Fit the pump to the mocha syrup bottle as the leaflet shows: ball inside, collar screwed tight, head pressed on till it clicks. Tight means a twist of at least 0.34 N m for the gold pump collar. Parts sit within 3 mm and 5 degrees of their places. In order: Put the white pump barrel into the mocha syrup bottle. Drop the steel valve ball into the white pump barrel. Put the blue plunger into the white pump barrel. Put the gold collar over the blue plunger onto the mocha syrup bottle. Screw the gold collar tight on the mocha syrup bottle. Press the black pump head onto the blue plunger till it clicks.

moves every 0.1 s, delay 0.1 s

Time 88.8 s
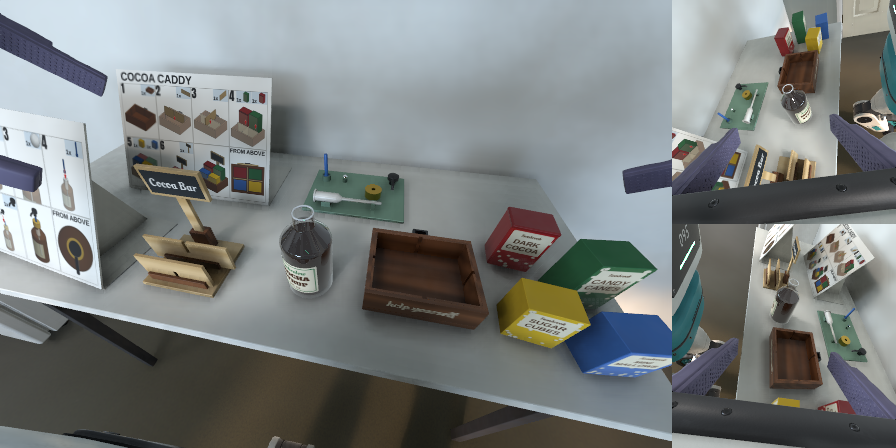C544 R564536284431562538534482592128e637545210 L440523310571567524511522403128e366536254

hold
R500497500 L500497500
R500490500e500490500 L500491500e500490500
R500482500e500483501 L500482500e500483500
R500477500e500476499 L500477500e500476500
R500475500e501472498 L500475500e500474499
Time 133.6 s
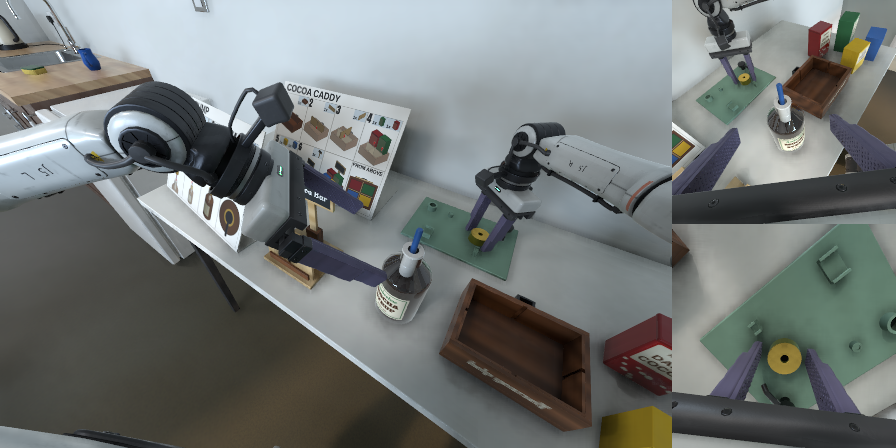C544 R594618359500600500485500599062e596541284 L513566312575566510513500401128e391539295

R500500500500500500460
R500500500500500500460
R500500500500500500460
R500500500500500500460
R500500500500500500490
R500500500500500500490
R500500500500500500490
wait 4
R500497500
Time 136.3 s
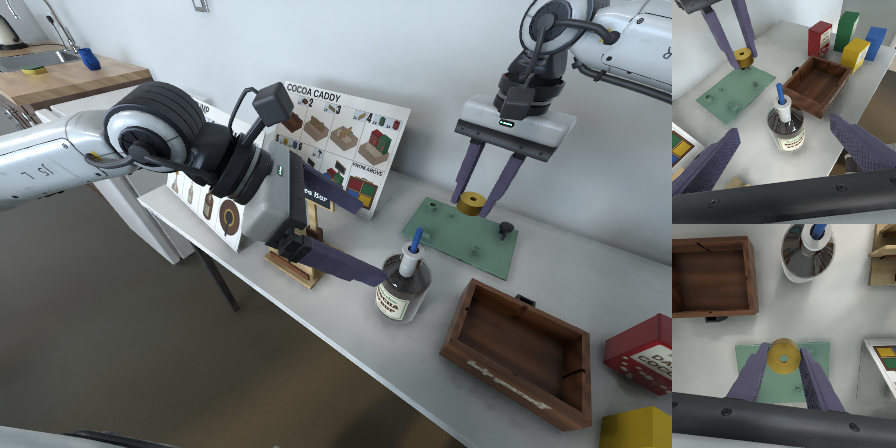C544 R562572337500600501428500569043e605518276 L513566312575566510513500401128e391539295

R462472473499482500500
R462475473499482500500
R463480474499483501500
R465487475499485501500
R472496480500488500500
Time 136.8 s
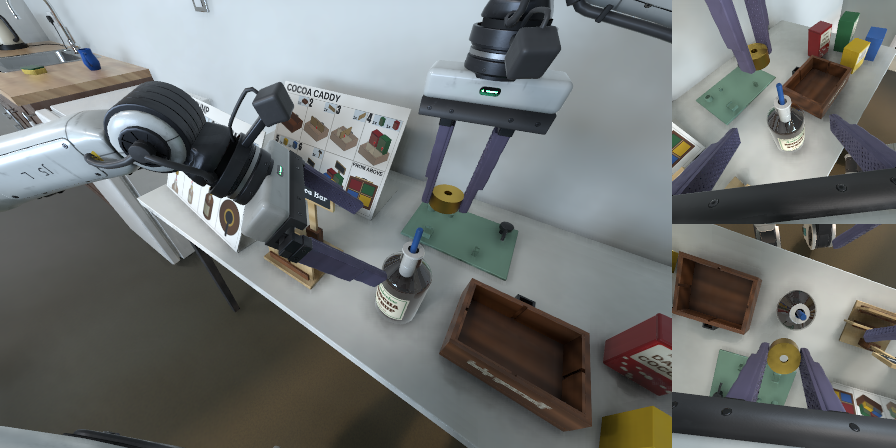C544 R541558323500600500409500541043e599510278 L513566312575566510513500401128e391539295

R481503487500492500500
R491507494499496501500
R497508498
hold
hold
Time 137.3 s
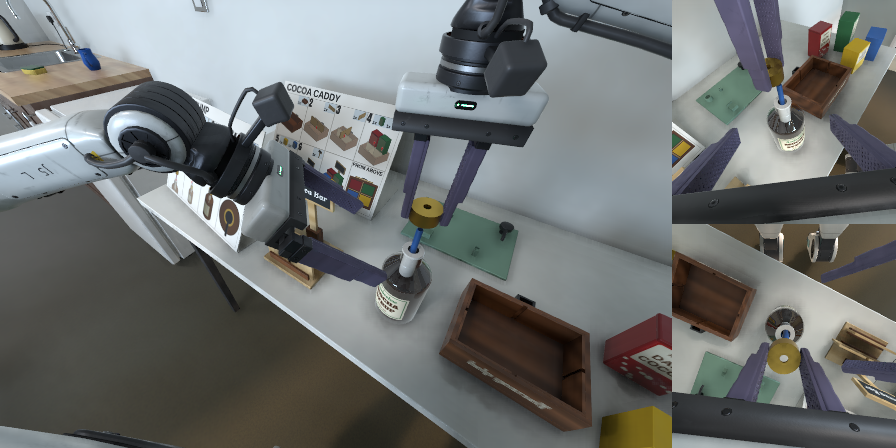C544 R534560317500600499405500531043e596510279 L513566312575566510513500401128e390539295

hold
R500500500
R500501499
R499502497
R498503496
R498503495
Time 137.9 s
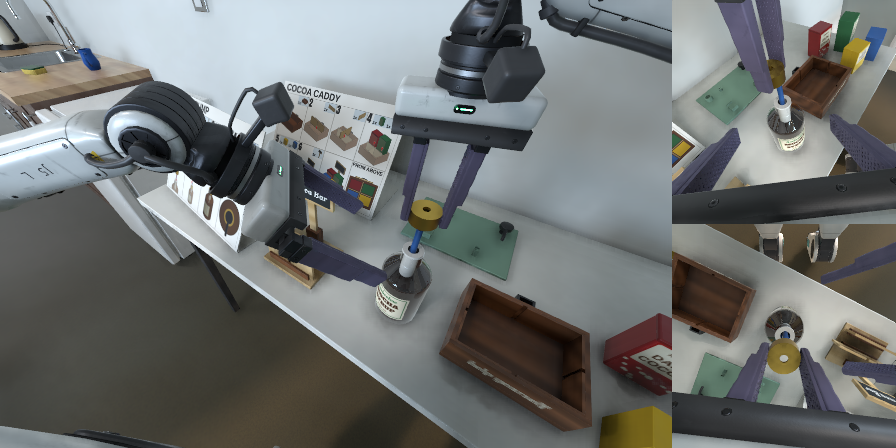C544 R534561317500600500405500531043e596511279 L513566312575566510513500401128e391539295

R498503495
R498503496
R499503497
R499504498e500498499
R499505499
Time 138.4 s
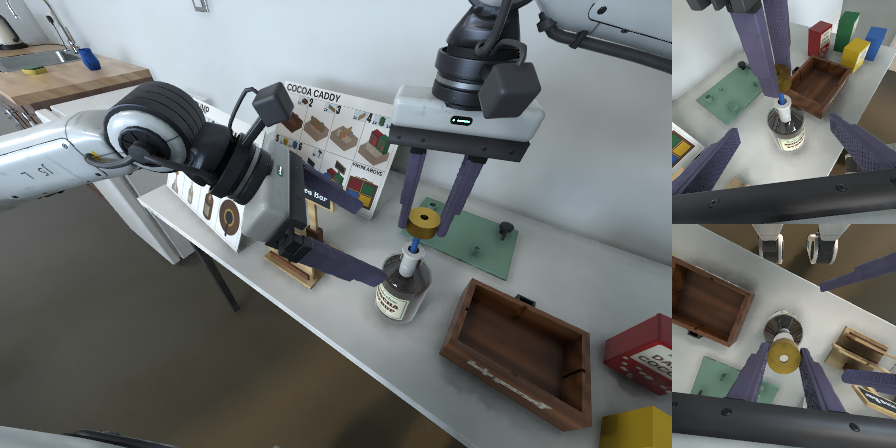C544 R533563314500600500405500531043e597511279 L513566312575566510513500401128e391539295

R500505500
R501506500
R500506500
R500505500
R500505500
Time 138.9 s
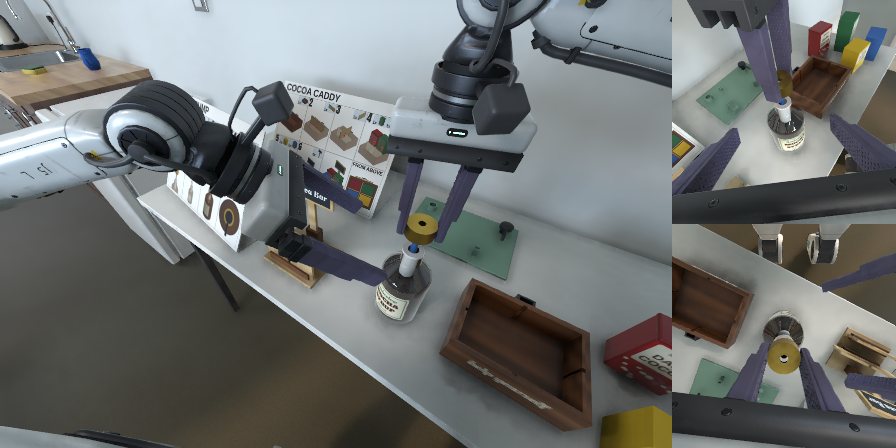C544 R533565314500600499405500531043e597512279 L513566312575566510513500401128e391539295

R500506500
R500506500
R500505500
R500505500
R500505500
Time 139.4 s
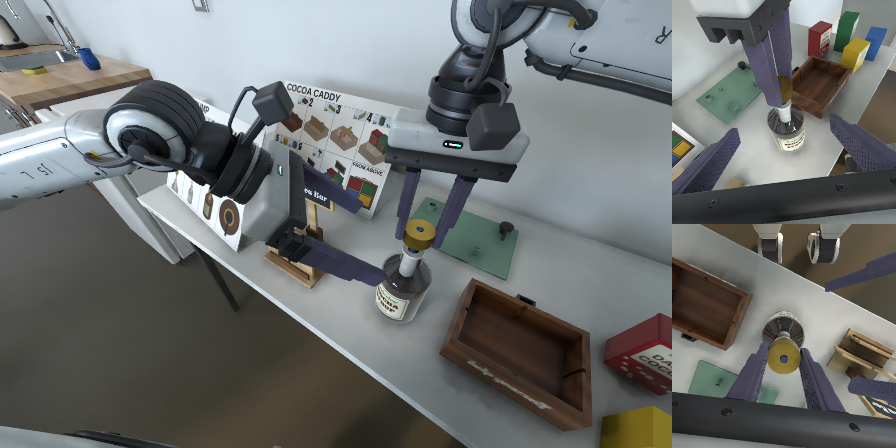C544 R533568314500600499405500531043e598513279 L513566312575566510513500401128e391539295

R500506500
R500506500
R500506499
R500505499
R500505500
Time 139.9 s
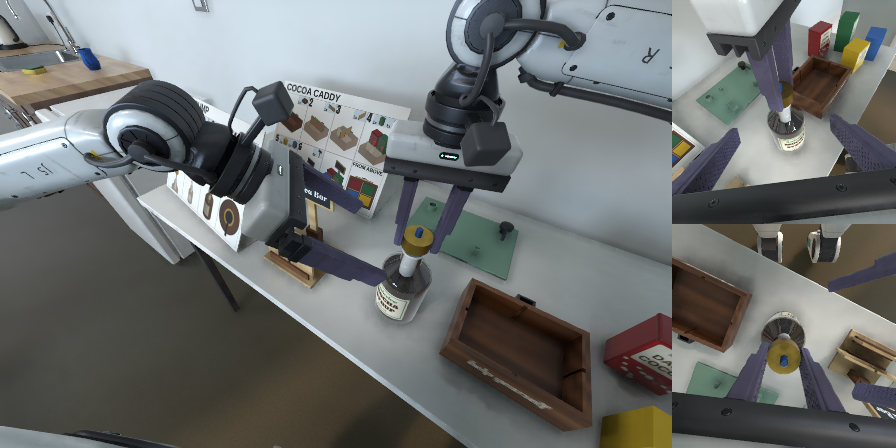C544 R533572314500600500405500531043e598515280 L513566312575566510513500401128e391539295

R500505500
R500505500
R500504500
R500503500
hold
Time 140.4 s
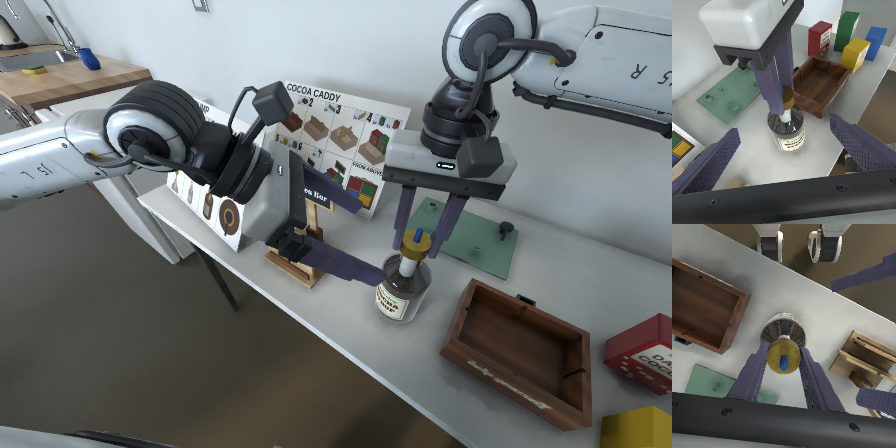C544 R533574314500600499405500531043e599516280 L513566312575566510513500401128e391539295

hold
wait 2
R500500501
hold
R501501501
R501502501
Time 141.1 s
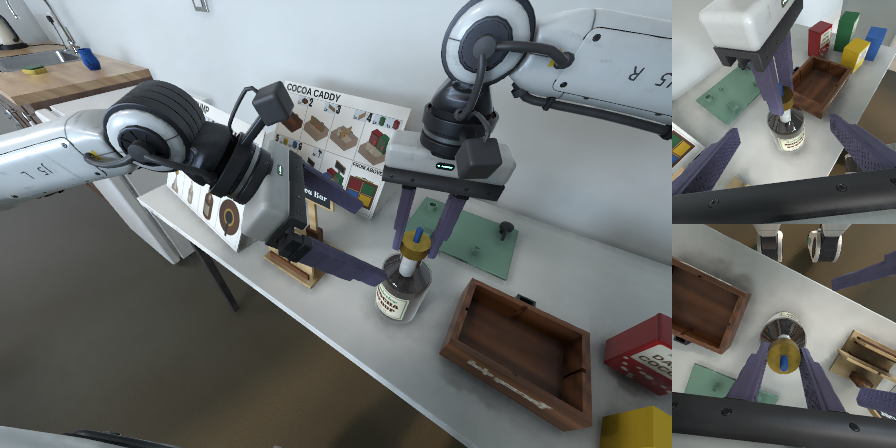C544 R533574314500600499405500531043e599516280 L513566312575566510513500401128e391539295

R500504500
R500505500
R500505500
R500504500
R500504500
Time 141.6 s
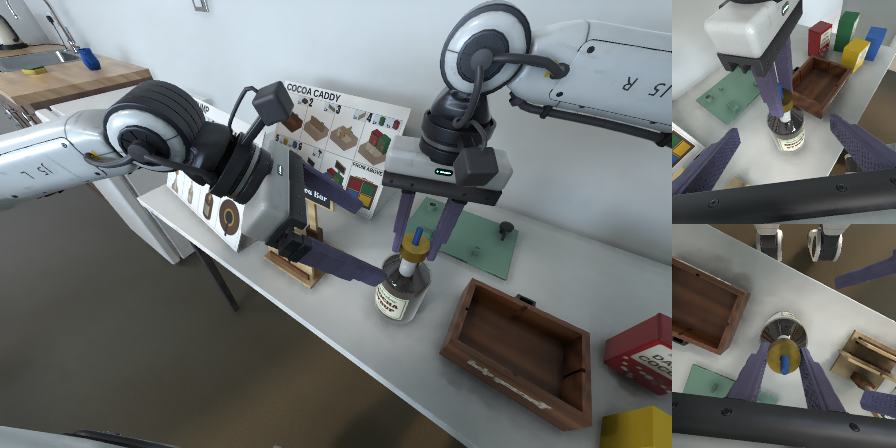C544 R533576315500600500405500531043e599517280 L513566312575566510513500401128e391539295

R500500500500500500500
hold
hold
hold
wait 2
R500500500499500499500 L502506500
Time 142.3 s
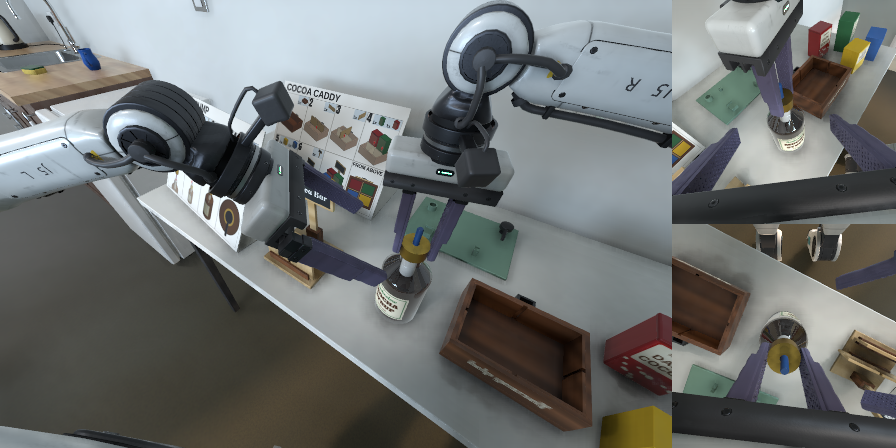C544 R533576315499600500405499531043e599517280 L513566312575566510513500401128e391539295

L505514501
L510525501
L514534502
L517540503
L519542503
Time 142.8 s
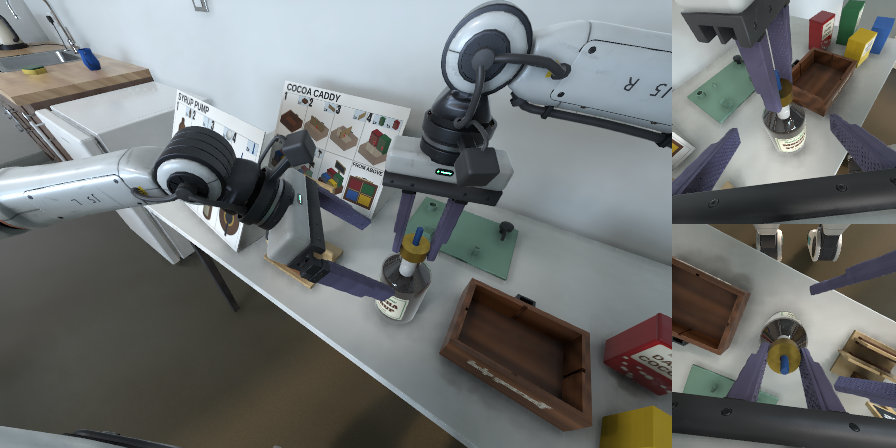C544 R533576315499600500405500531043e599517280 L518578313575566510513500401128e393544297

L520540502
L521537503e519518508
L522532503
L521526503
L518521503
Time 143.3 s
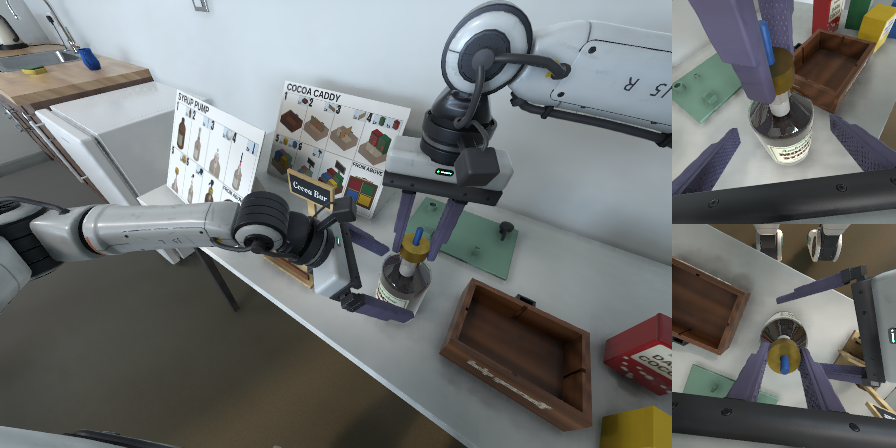C544 R533576315499600500405500531043e599517280 L530599314575566510513500401128e404555301

L514516503
R500500500499500499500 L509509501
L505504501
hold
hold
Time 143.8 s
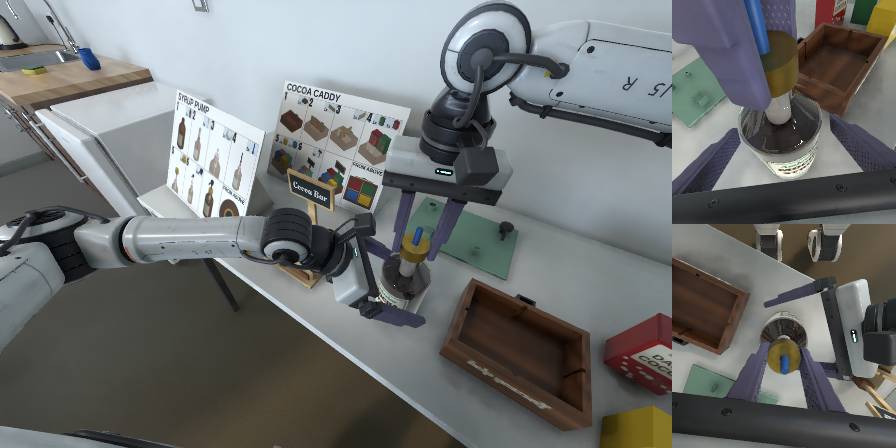C544 R533576315500600500405500531043e599517280 L536605315575566510513500401128e411560303

L500500500500500500460
L500500500500500500460
L500500500500500500460
L500500500500500500460
L500500500500500500460
L500500500500500500490
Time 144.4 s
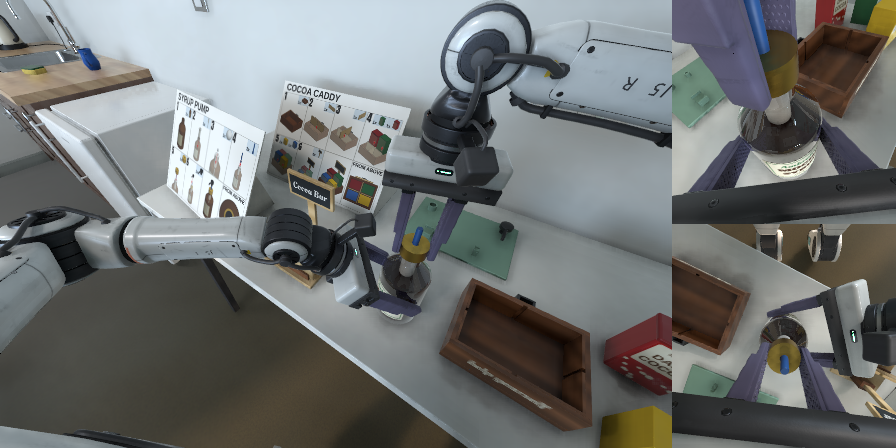C544 R533576315500600500405500531043e599517280 L536605315575566510513500401088e411560303

L500500500500500500490
L500500500500500500490
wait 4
R500500500499522498500
R500500500499544498500
R501501499499551498500
R501501499499552498500
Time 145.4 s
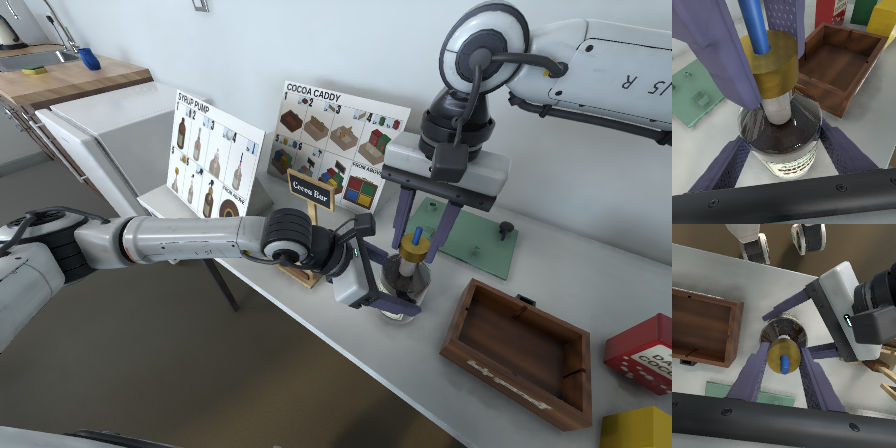C544 R533576315500600500420500560043e599516280 L536605315575566510513500401088e411560303

R501501499499552498500e500490497
R501501499498552498500
R500501499498552498500
R500500499498553498500
R500500499498553499500
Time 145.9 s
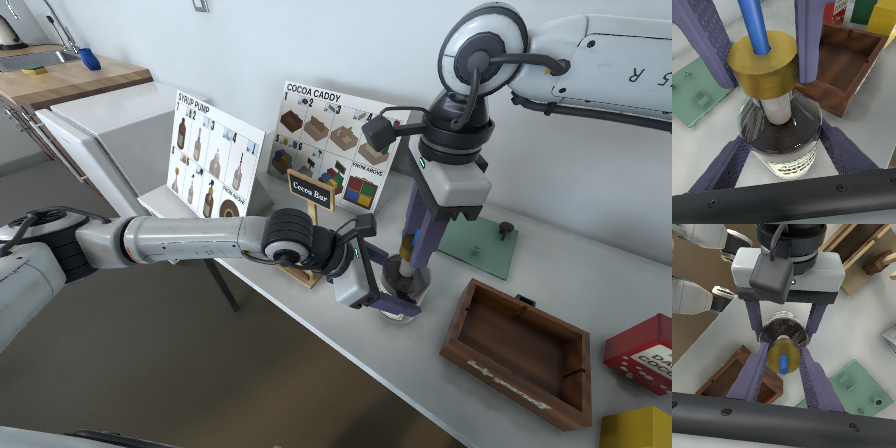C544 R533577315501600500507500600043e598512279 L536605315575566510513500401088e411560303

R500500499499552500500e500490496
R500500499499552500500
R500500499499552499500
R500500499500552499500
R500500499500552499500
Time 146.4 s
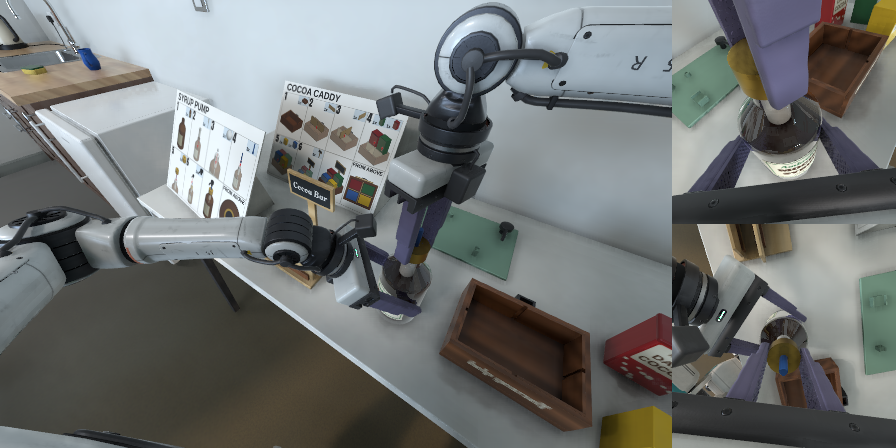C544 R533577315501600499587500548043e597507277 L536605315575566510513500401088e411560303

R500501499500553499500e499487494
R500501499500553499500
R500501499500552498500
R500501499500552498500
R500501499500552498500
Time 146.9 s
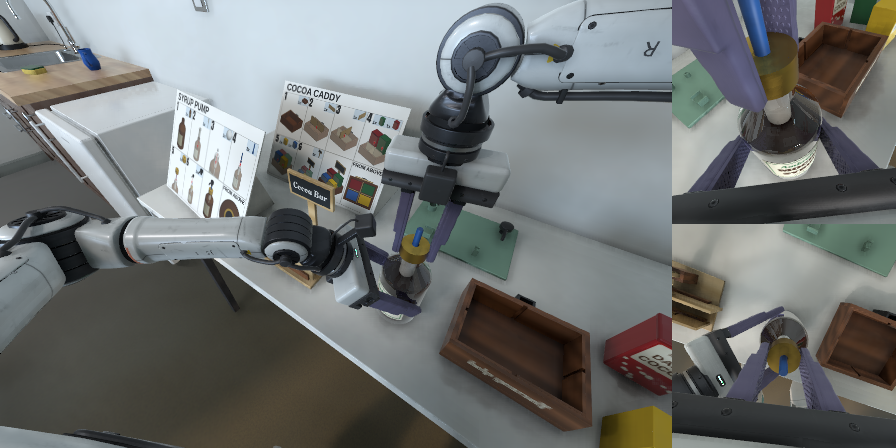C544 R533577315500600499588499452043e596501275 L536605315575566510513500401088e411560303

R500501499500552498500
R500501499499552498500
R500501499499550498500
R500501499499541498500e493487495
R500501500499530498500
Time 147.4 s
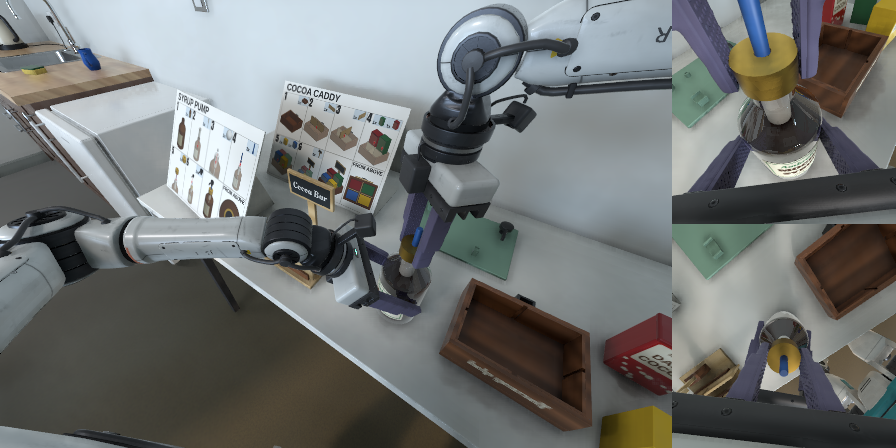C544 R533577315500600499509499400043e593495273 L536605315575566510513500401088e411560303

R499500500499516498500
R499500500499505499500
hold
hold
R500501500501500501514
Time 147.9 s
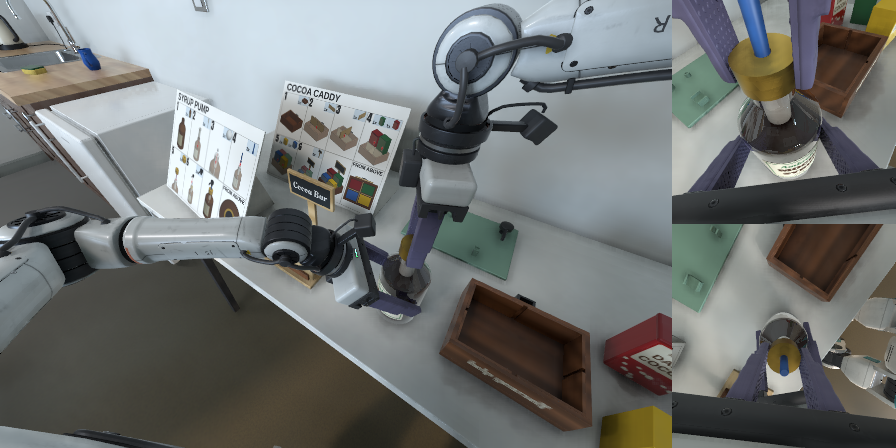C544 R533577315501600499481499402043e591492272 L536605315575566510513500401088e410560303

R500500500500500501510
hold
R499500500
hold
hold
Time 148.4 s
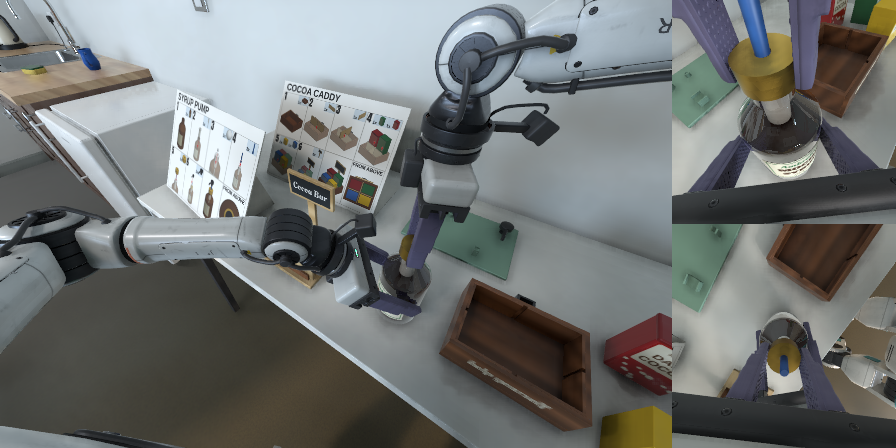C544 R533577315500600499480499402043e592492272 L536605315575566510513500401088e411560303

hold
hold
R500500500500488500500
R500500500500467500500
R501501500500454500500
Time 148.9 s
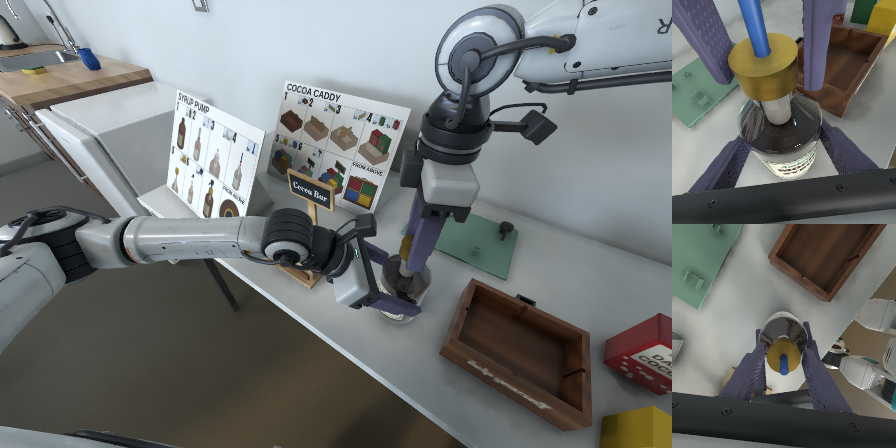C544 R533577315500600499488499401053e592493272 L536605315575566510513500401088e411560303

R500500500500450501500
R500500500500449501500
R500500500500449500500
R500500500500449500500e503509503
R500500501500449501500
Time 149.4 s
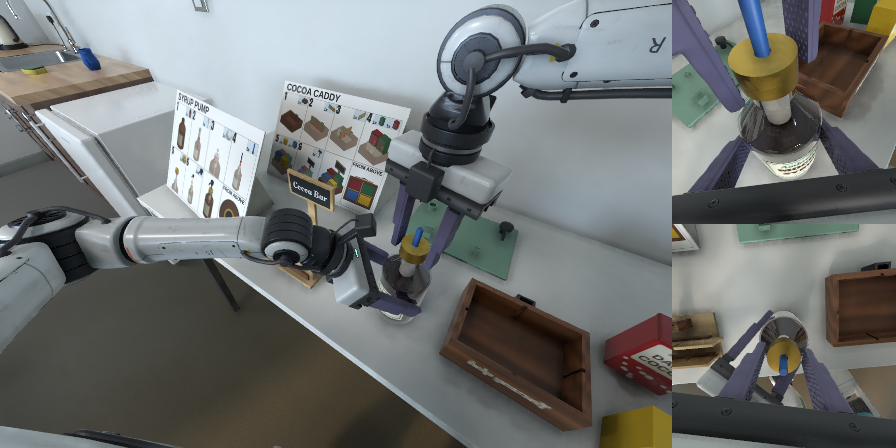C544 R533577314500600499573499431053e595500275 L536605315575566510513500401088e411560303

R500500500500449501500
R500500500501449500500
R500501500501448500500
R499501500500448500500e502508503
R500500500499449500500
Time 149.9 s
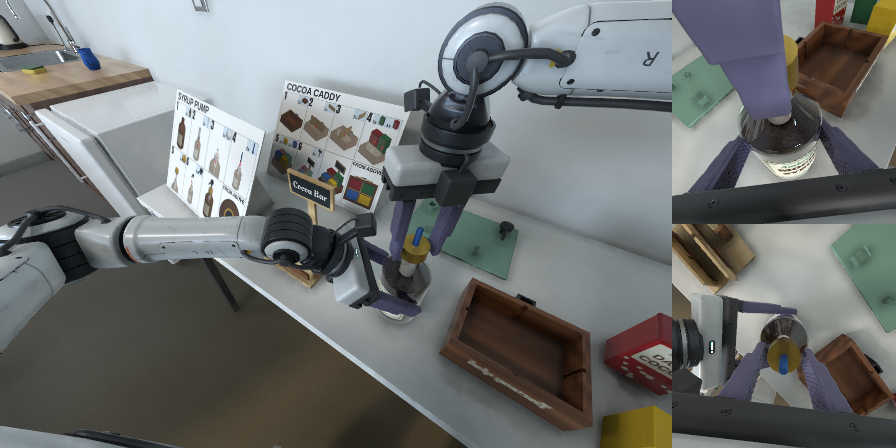C544 R533577315500600500598500522053e598506277 L536605315575566510513500401088e411560303

R500500500499449500500
R500500500500449501500
R500500500500449501500
R500500500500449500500e501506502
R500500500500449500500
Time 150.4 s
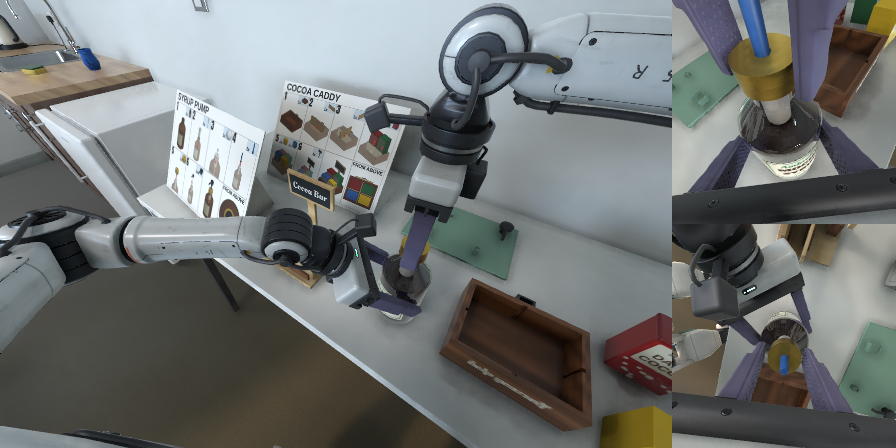C544 R533577315500600499536501593053e599511278 L536605315575566510513500401088e411560303

R500500500500449500500
R500501500500449500500
R500500500500449500500
R500500500500449500500e500504501
R500500501500449500500
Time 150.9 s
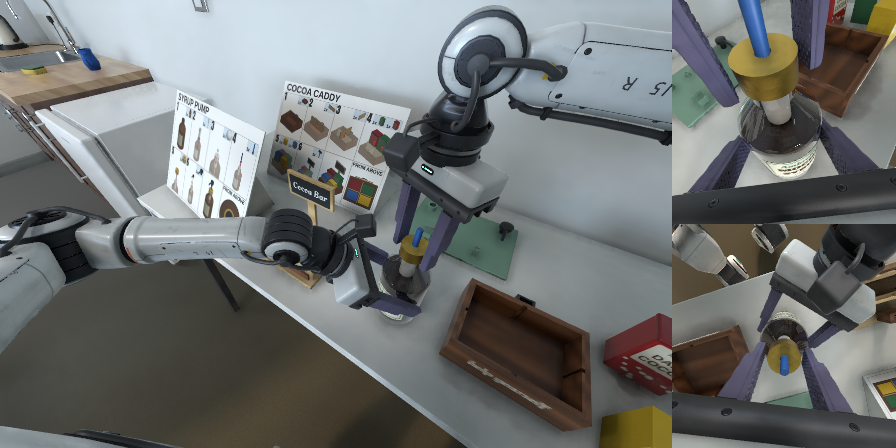C544 R533577314500600500443500582053e599516280 L536605315575566510513500401088e411560303

R500500500500449500500
R500500500499449500500
R500500500499449500500
R499500500500449501500
R500501500500449500500
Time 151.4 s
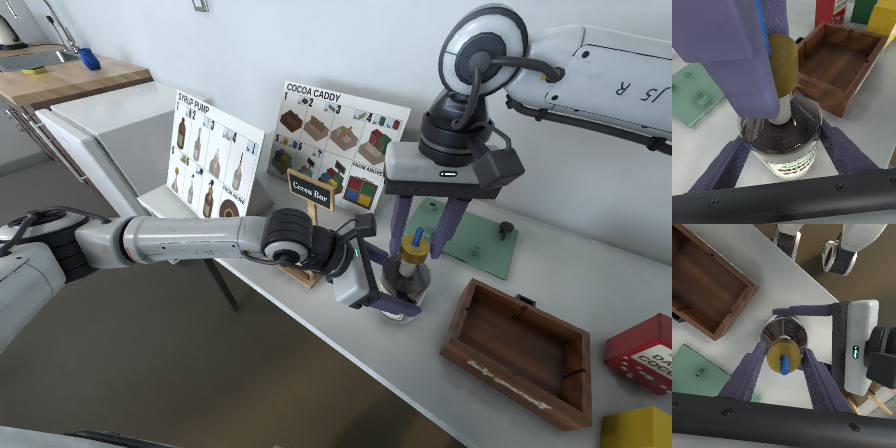C544 R533577315500600499400500499053e599519281 L536605315575566510513500401088e411560303

R500500500500455500500e499502501
R500500500500465500500
R500500500500478500500
R500500500500491500500
hold
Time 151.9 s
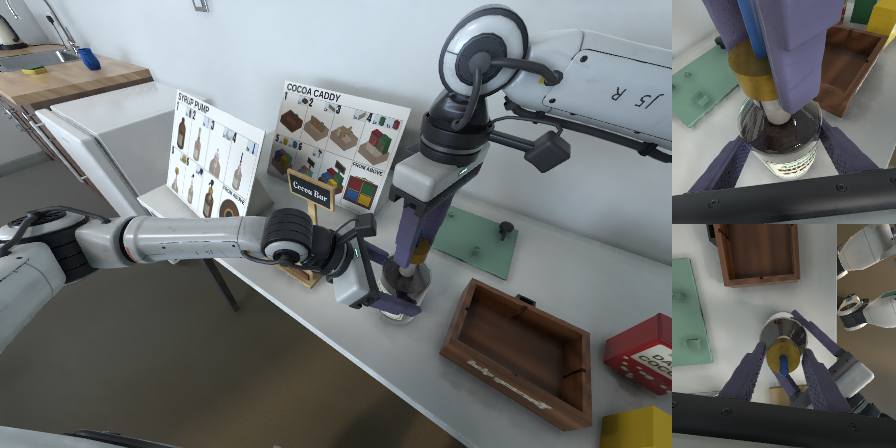C544 R533577314500600499427499432053e599522281 L536605315575566510513500401088e411560303

hold
R500500500500500500460
R500500500500500500460
R500500500500500500460
hold
R500500500500500500460
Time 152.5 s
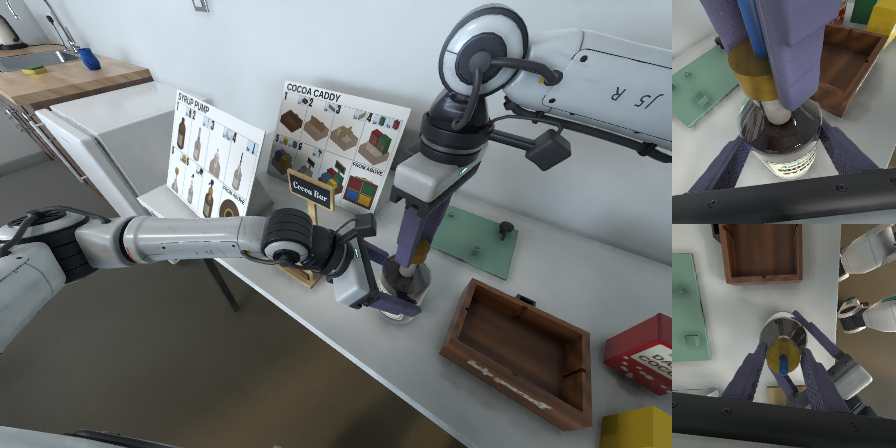C544 R533577315500600499428500431043e599522281 L536605315575566510513500401088e411560303

R500500500500500500490
R500500500500500500490
R500500500500500500490
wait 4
R500501500500522500500
R500501500500543500500
R500501500500550500500
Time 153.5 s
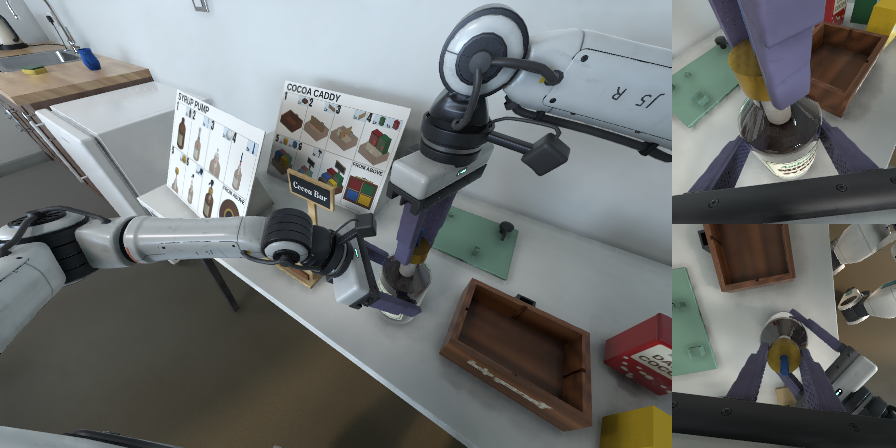C544 R533577315500600499414500449043e599521281 L536605315575566510513500401088e411560303

R500501500500551500500e500492498
R500501500500551499500
R500501500500551499500
R500501500500552499500
R500501500500552499500
